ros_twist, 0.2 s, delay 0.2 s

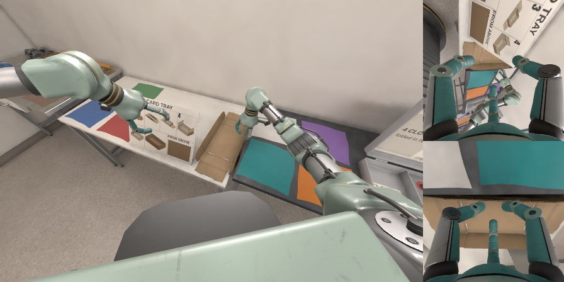R 574 -285 905, 0 0 -100, -45 89 0, 36, tips 0 -26 147, 22 13 147, -23 13 147. L 507 122 1145, 31 -39 -87, 94 28 21, 76, tips 0 46 147, 40 -23 147, -40 -23 147. Base. Head -10 52. Camera 101 -13 1500, 60 -11 -79, -17 -98 0

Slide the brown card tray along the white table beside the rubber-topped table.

right_twist: {linear: {x: -0.009, y: -0.026, z: 0.006}, angular: {x: 0.00, y: -0.03, z: -0.18}}
right_gripper: {position: 0.036}
right_thumb: {thumb_x: 0.000, thumb_y: 0.000, thumb_z: 0.000}
right_index: {index_x: 0.000, index_y: 0.000, index_z: 0.000}
right_middle: {middle_x: 0.000, middle_y: 0.000, middle_z: 0.000}
left_twist: {linear: {x: -0.002, y: 0.002, z: 0.001}, angular: {x: 0.00, y: 0.00, z: 0.00}}
left_gripper: {position: 0.076}
left_thumb: {thumb_x: 0.000, thumb_y: 0.000, thumb_z: 0.000}
left_index: {index_x: 0.000, index_y: 0.000, index_z: 0.000}
left_middle: {middle_x: 0.000, middle_y: 0.000, middle_z: 0.000}
cmd_vel: {linear: {x: -0.042, y: -0.067}, angular: {z: 0.16}}
head: {pan: 0.00, tilt: 0.00}
